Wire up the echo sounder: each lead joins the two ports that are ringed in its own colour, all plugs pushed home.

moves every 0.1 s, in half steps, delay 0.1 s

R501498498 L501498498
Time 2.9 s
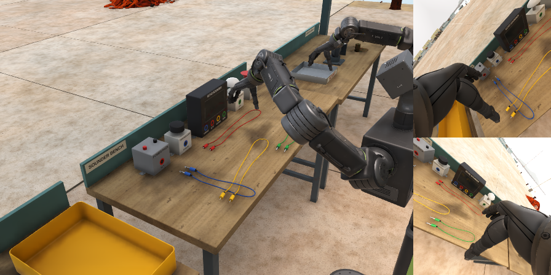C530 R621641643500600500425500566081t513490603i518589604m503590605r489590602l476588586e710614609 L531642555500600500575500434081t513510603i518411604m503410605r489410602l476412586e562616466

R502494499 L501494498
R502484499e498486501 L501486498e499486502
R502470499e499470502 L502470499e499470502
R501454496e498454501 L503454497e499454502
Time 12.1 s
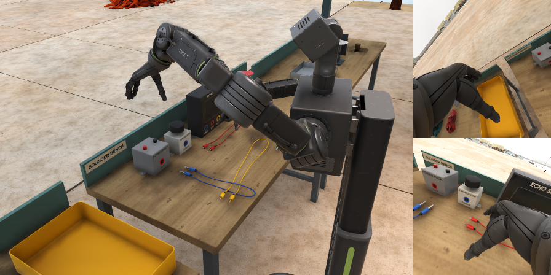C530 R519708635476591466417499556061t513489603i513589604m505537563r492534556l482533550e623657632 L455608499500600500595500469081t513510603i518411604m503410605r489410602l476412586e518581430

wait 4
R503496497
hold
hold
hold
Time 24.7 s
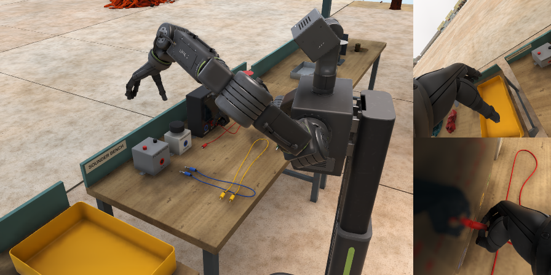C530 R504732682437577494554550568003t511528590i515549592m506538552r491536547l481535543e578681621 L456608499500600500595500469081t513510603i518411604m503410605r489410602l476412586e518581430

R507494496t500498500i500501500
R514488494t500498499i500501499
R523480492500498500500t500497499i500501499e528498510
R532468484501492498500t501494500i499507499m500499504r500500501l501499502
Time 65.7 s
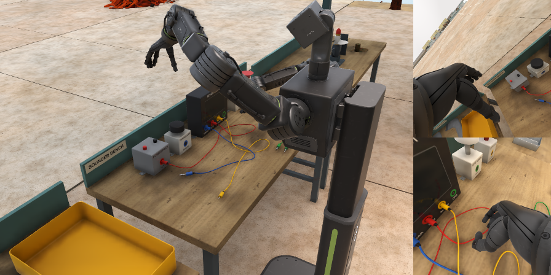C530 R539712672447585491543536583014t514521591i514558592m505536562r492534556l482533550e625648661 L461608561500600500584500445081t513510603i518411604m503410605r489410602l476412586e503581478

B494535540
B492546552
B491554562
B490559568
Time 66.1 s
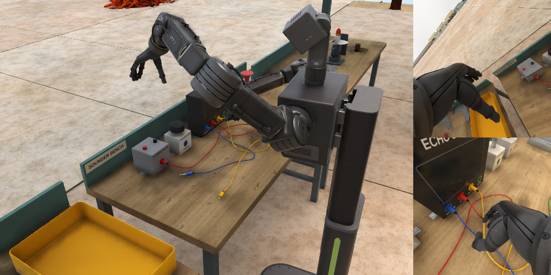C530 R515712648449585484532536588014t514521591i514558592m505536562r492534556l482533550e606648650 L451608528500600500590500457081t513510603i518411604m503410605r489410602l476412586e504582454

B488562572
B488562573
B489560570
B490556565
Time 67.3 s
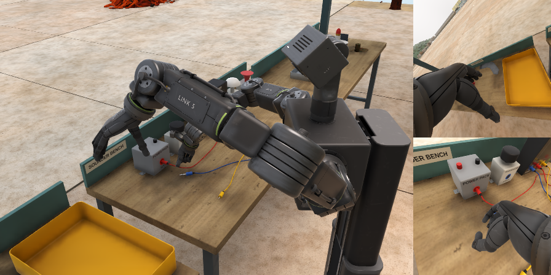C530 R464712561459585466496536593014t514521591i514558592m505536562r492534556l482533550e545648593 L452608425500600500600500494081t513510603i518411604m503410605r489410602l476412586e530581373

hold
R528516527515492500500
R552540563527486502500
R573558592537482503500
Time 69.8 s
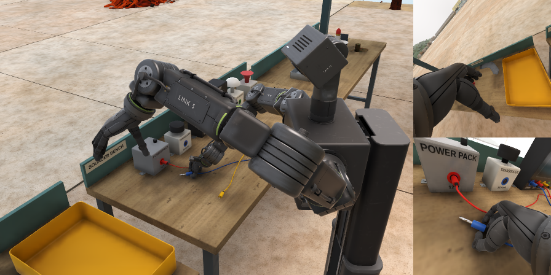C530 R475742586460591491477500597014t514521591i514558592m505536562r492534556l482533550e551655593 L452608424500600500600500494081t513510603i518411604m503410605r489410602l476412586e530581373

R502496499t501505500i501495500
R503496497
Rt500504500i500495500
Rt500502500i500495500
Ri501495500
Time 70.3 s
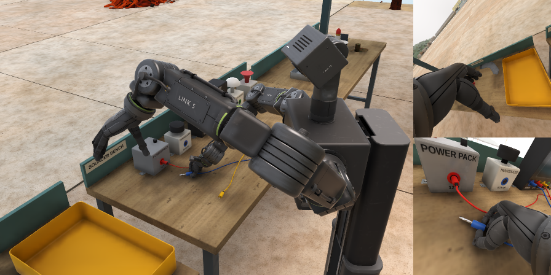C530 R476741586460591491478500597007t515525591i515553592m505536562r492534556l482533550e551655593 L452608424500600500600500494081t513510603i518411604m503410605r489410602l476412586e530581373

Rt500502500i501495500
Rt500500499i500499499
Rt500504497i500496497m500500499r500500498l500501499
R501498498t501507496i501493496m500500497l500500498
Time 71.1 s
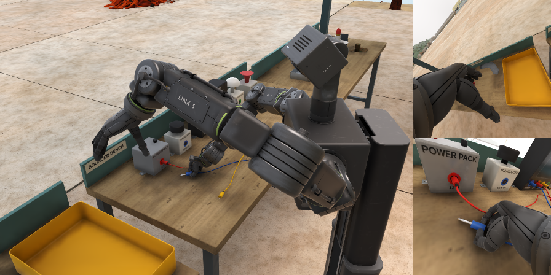C530 R476741585460591491478500597004t515526590i516549591m505536559r492534553l482533547e551655593 L452608424500600500600500494081t513510603i518411604m503410605r489410602l476412586e530581373

R501470498m500500497r500500498l500500498
R501462498
R502460501m500500497r499500498l500500498
R502470499
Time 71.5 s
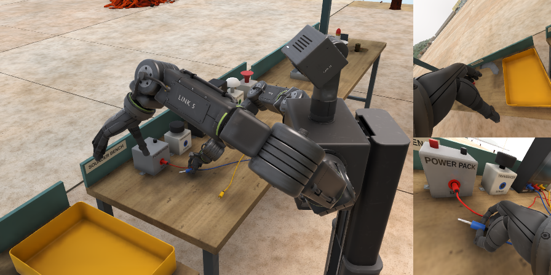C530 R476736585460591491478500597004t515526590i517549591m505536555r492534550l482533545e553653594 L452608424500600500600500494081t513510603i518411604m503410605r489410602l476412586e530581373

Rt501509496m500501498r500500498l500501499
hold
hold
hold
R504484507494512498500r500501499l500501499
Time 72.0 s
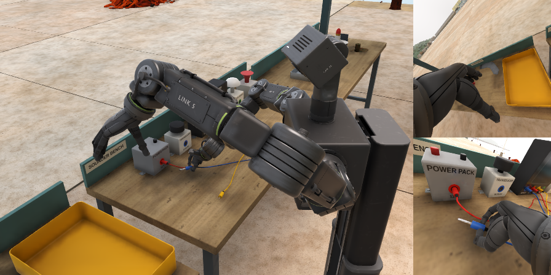C530 R476733585460591491478500597004t515526590i517549592m505537553r492534548l482534544e554651595 L452608424500600500600500494081t513510603i518411604m503410605r489410602l476412586e530581373

R509470517486524498500
R517462541476538497500
R526466560472546496500
R532476582470552497500t502509496r499501499
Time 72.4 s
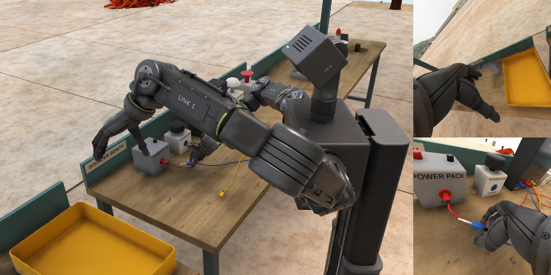C530 R477729589459591489492509599004t515526590i517549591m505537553r492535548l482535543e556649596 L452608424500600500600500494081t513510603i518411604m503410605r489410602l476412586e530581373

R534486598467552499500
R533496608468554503500
R528504610467554505500
R519512606468554509500
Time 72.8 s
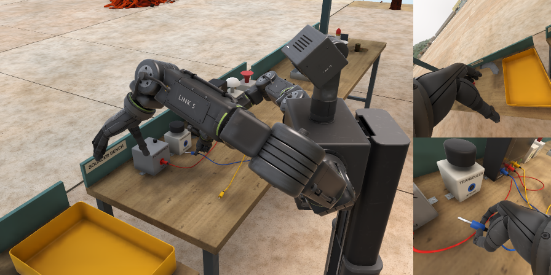C530 R482727606455588485523528593004t516526590i517548591m505537553r491535547l482535543e561644598 L452608424500600500600500494081t513510603i518411604m503410605r489410602l476412586e530581373

R509518597470552510500
R496520576474548511500
R486518554478540510500
R487512530487528509500
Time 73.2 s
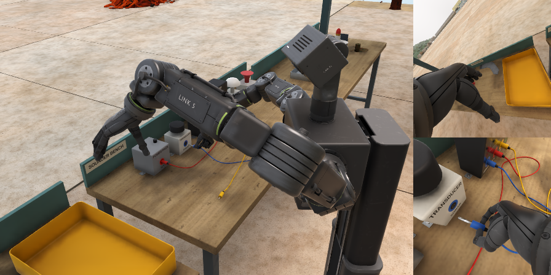C530 R483730622446583484546545576004t516526590i517548591m505537553r491535547l482535543e560645598 L452608424500600500600500494081t513510603i518411604m503410605r489410602l476412586e530581373

hold
hold
R502498499
hold
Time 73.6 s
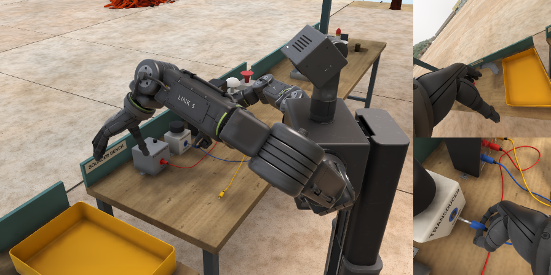C530 R481732625442580486552550570004t516526590i517548591m505537553r491535547l482535543e558647597 L452608424500600500600500494081t513510603i518411604m503410605r489410602l476412586e530581373

hold
R496500505496498493500e478500496
R493502508491498487500
R491500510491498489500
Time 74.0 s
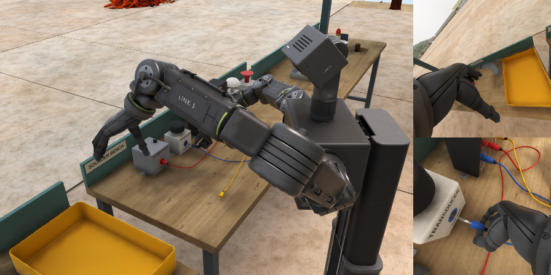C530 R481732625444581485552549569004t516526590i517548592m505537553r491535547l482535543e557647597 L452608424500600500600500494081t513510603i518411604m503410605r489410602l476412586e530581373

hold
R497498503
R497496503
R493496504
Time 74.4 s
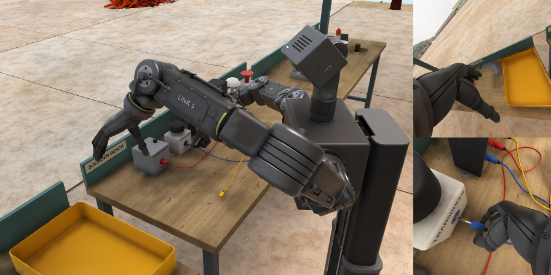C530 R480732626447583481554550568004t516526590i517548592m505537553r491535547l482535543e553648596 L452608424500600500600500494081t513510603i518411604m503410605r489410602l476412586e530581373

R491498503
R493498504
hold
hold
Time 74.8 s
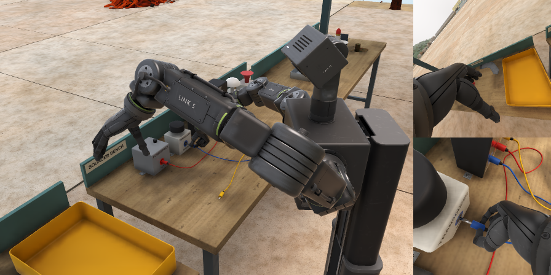C530 R478732627447583481554550568004t515526590i517548591m505537553r491535547l482535543e552649595 L452608424500600500600500494081t513510603i518411604m503410605r489410602l476412586e530581373

hold
R498498501t502512495i501489493r500501500
R493498504t503519490i503483488m500500501l500500501
R488498507503502503500t504523486i504479484
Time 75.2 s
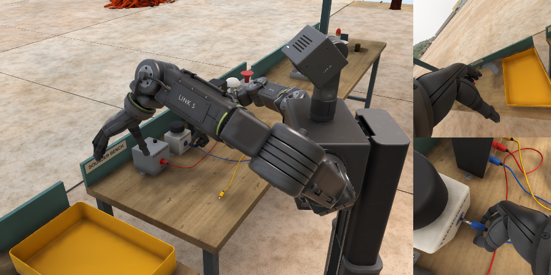C530 R478732628447583481554550568004t515526590i516548591m505537553r491536547l482535543e551649595 L452608424500600500600500494081t513510603i518411604m503410605r489410602l476412586e530581373

R488498507508506509500t504524485m500501500
R489498507511508514500t504525485
R491498508511508514500m500500499l500500499
R489498507507506511500i505479483
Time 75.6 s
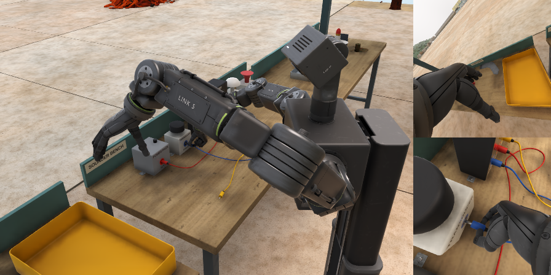C530 R476732629442581486553550569004t515527591i515548592m505538553r491536547l481535543e550650594 L452608424500600500600500494081t513510603i518411604m503410605r489410602l476412586e530581373

R485498508
R483496509
R481496509
R480496511
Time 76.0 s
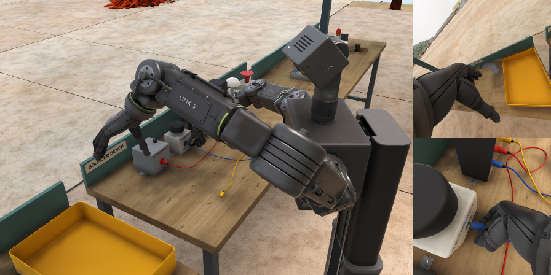C530 R474732631440579489553550569003t514527591i515548592m505538553r491536547l481535543e550650594 L452608424500600500600500494081t513510603i518411604m503410605r489410602l476412586e530581373

R480496511
hold
Rt505523484i506478482
hold
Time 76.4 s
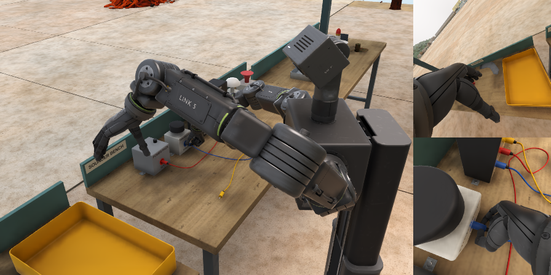C530 R472732631440579490553549569003t513528590i515549592m505538553r491536547l481535543e547652593 L452608424500600500600500494081t513510603i518411604m503410605r489410602l476412586e530581373

hold
R491496503
hold
R496496501t503513493i503487492
R502494494t500499500i500499500
R507494492i500501500
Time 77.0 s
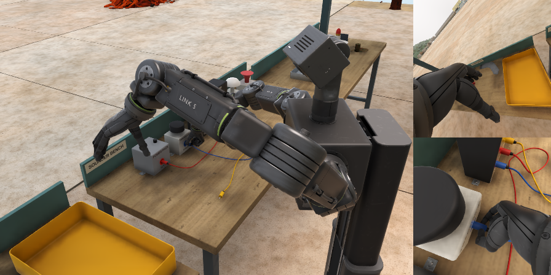C530 R472732632440579490553549569003t512528590i515549592m505538553r491536547l481535543e547652593 L452608424500600500600500494081t513510603i518411604m503410605r489410602l476412586e530581373

R509494490t500498500i500501500
R512490489t500498500i500501500
R518482489t500497500i500501499
R525474486502494499500t500493501i499507499m500499504r500498502l501499503
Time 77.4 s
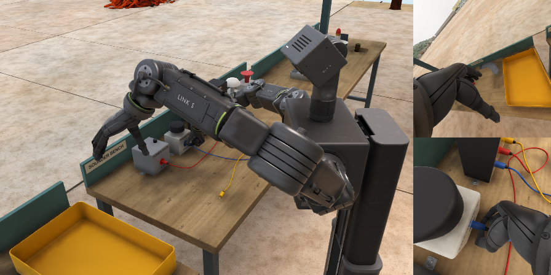C530 R472731631440579490553550569006t512526590i515552593m505538553r491536547l481535543e549650594 L451608425500600500600500494081t513510603i518411604m503410605r489410602l476412586e530581373

R528470481503486497500t501495500i499507498m500500505r500499502
R533470472506474495500t502497500i499505499m500500505r500498505l501499505
R536472463510460495500t502500500i500501500m500500505r500500504
R538474449512450493500i500499500m500500504r500500502l500500502
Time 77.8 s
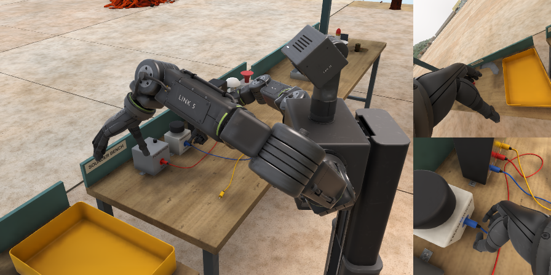C530 R477727628441580487549548573015t513521590i514559592m505537557r491535550l482534546e555646596 L452608424500600500600500494081t513510603i518411604m503410605r489410602l476412586e530581373

R542478435514442494500m500500504r500500502l500500501
R546480422516438494500i500499500l500500501
R548484410516436496500
R548490402518436497500r500500502l500500501
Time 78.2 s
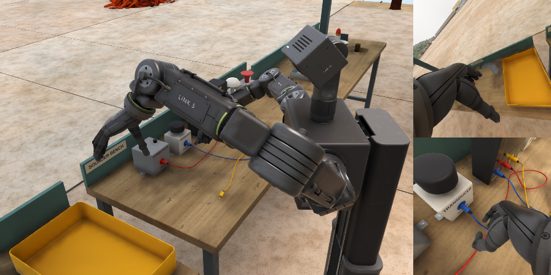C530 R484724618450584477525539589014t514521591i514558592m505537562r491534553l482533548e565640599 L452608424500600500600500494081t513510603i518411604m503410605r489410602l476412586e530581373

R548494395517436499500
R549500391516436501500
R548502387516436503500l501500501
R549506383515436505500
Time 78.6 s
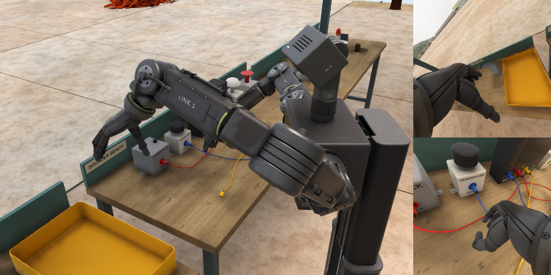C530 R492722601461587470490529595014t514521591i514558592m505537562r491534555l482533549e573635599 L452608424500600500600500494081t513510603i518411604m503410605r489410602l476412586e530581373

R549508383515436505500
R547512384515436506500
R546514388514436508500
R542516392514434510500
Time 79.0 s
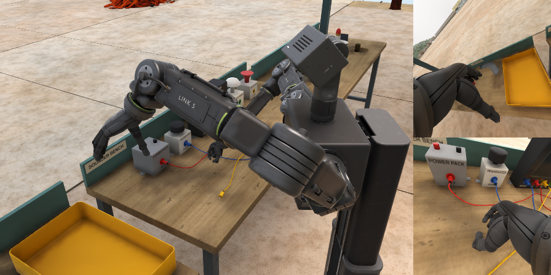C530 R500724581472590466455519587014t514521591i514558592m505537562r491534555l482533550e577633599 L452608424500600500600500494081t513510603i518411604m503410605r489410602l476412586e530581373

R541518397513436512500
R538520407511438514500
R535520418509440513500
R529518436507446512500
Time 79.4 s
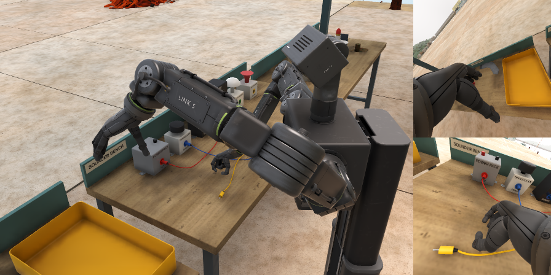C530 R507727564479591464425508565014t514521591i514558592m505537562r491534555l482533550e576635599 L452608424500600500600500494081t513510603i518411604m503410605r489410602l476412586e530581373

R523516450505456510500
R516512467504468507500
hold
R504500493
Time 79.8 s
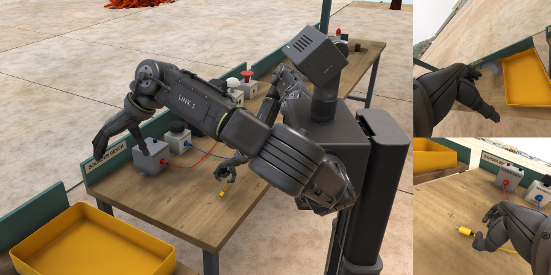C530 R512730554483591463409501542014t514521591i514558592m505537562r491534555l482533550e575637599 L452608424500600500600500494081t513510603i518411604m503410605r489410602l476412586e530581373

hold
R502498499
hold
R499502496
R489520482
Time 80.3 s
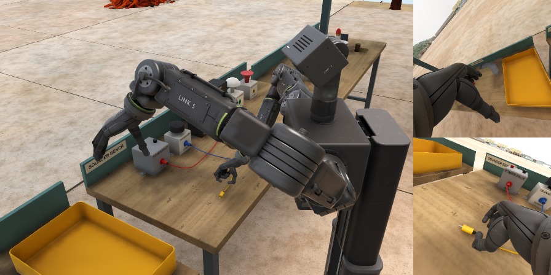C530 R512731553484591462408500539014t514521591i514558592m505537562r491534555l482533550e575637599 L452608424500600500600500494081t513510603i518411604m503410605r489410602l476412586e530581373

R478540468
R480552469
R489550482
R498538493
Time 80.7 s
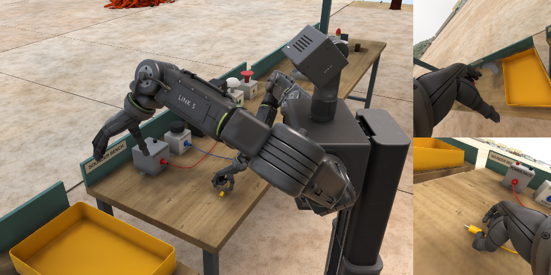C530 R509737549484591462408500539014t514521591i514558592m505537562r491534555l482533550e570643599 L452608424500600500600500494081t513510603i518411604m503410605r489410602l476412586e530581373

R502526499
hold
hold
R501500498
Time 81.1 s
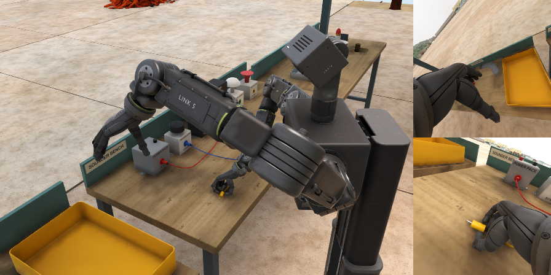C530 R509742549484591462408500539014t514521591i514558592m505537562r491534555l482533550e567648598 L452608424500600500600500494081t513510603i518411604m503410605r489410602l476412586e530581373

hold
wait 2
Rt501505500i501495500
R504496499
Ri501495500
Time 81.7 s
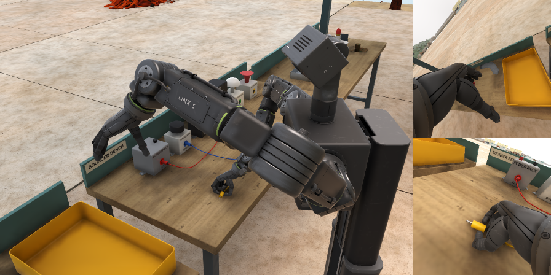C530 R509742549484591462408500539011t514523591i515555592m505537562r491534555l482533550e567648598 L452608424500600500600500494081t513510603i518411604m503410605r489410602l476412586e530581373

Rt500502500i500495500
Ri500495500
Rt500501500i501495500
Rt500500499i500498499
